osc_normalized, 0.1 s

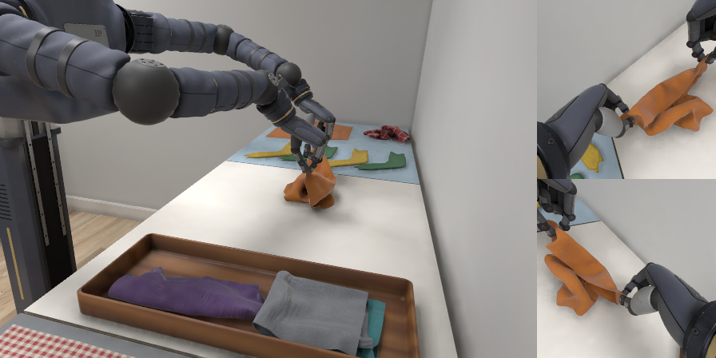R 577 139 109, 2 10 -99, 96 29 5, 0, tips 16 42 123, 17 53 124, 7 45 63, -10 43 56, -22 42 51. L 571 332 110, 4 -13 -99, -99 14 -6, 0, tips 17 -39 123, 17 -54 124, 6 -45 62, -10 -43 56, -22 -42 51. Base. Camera 725 -741 401, -25 91 -34, 96 28 4

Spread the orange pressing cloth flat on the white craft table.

[0.000, -0.012, 0.056, 0.000, 0.000, 0.000, 1.00, 0.000, 0.000, 0.000, 0.000, 0.000, 0.000, 0.000, 0.000, 0.000, 0.000, 0.000, 0.000, 0.000, 0.000, 0.000, 0.007, 0.000, 0.055, 0.000, 0.000, -0.014, 0.99, 0.000, 0.000, 0.000, 0.000, 0.000, 0.000, 0.000, 0.000, 0.000, 0.000, 0.000, 0.000, 0.000, 0.000, 0.000, 0.000, 0.000, 0.000]
